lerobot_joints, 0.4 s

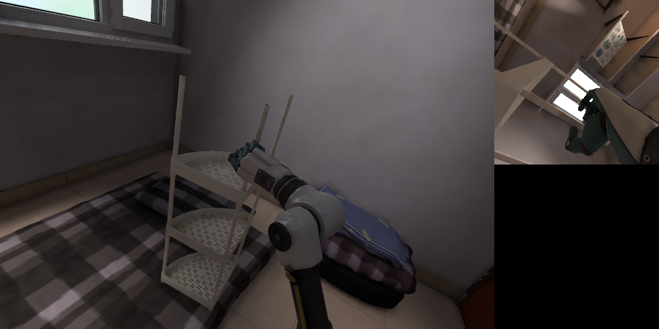R joints 60 24 116 30 -49 -86, 753 -319 830, 91 -41 5, 40 91 5, 19, tips 17 23 107, 17 71 107, 7 43 74, -10 40 66, -21 39 59. Torso joints 12. Base. Head -28 2. Camera 335 -46 1062, 75 -47 -47, -41 -88 23
{"j1.pos": 60.3, "j2.pos": 23.9, "j3.pos": 115.8, "j4.pos": 30.2, "j5.pos": -49.1, "j6.pos": -86.5, "grip.pos": 20, "thumb_x.pos": 17.2, "thumb_y.pos": 22.8, "thumb_z.pos": 106.7, "index_x.pos": 17.0, "index_y.pos": 71.2, "index_z.pos": 107.0, "middle_x.pos": 6.5, "middle_y.pos": 43.4, "middle_z.pos": 74.1, "ring_x.pos": -10.2, "ring_y.pos": 40.3, "ring_z.pos": 65.9, "little_x.pos": -21.4, "little_y.pos": 39.4, "little_z.pos": 59.4, "t1.pos": 12.4, "forward.pos": 0.0, "left.pos": 0.0, "turn_left.pos": 0.0, "pan.pos": -28.0, "tilt.pos": 1.6}

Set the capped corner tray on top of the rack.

{"j1.pos": 62.5, "j2.pos": 23.9, "j3.pos": 123.4, "j4.pos": 27.7, "j5.pos": -57.9, "j6.pos": -81.5, "grip.pos": 20, "thumb_x.pos": 17.1, "thumb_y.pos": 22.9, "thumb_z.pos": 106.7, "index_x.pos": 17.1, "index_y.pos": 71.8, "index_z.pos": 106.8, "middle_x.pos": 6.5, "middle_y.pos": 43.4, "middle_z.pos": 73.8, "ring_x.pos": -10.4, "ring_y.pos": 40.5, "ring_z.pos": 65.9, "little_x.pos": -21.1, "little_y.pos": 39.3, "little_z.pos": 59.4, "t1.pos": 12.5, "forward.pos": 0.0, "left.pos": 0.0, "turn_left.pos": 0.0, "pan.pos": -28.0, "tilt.pos": 1.6}
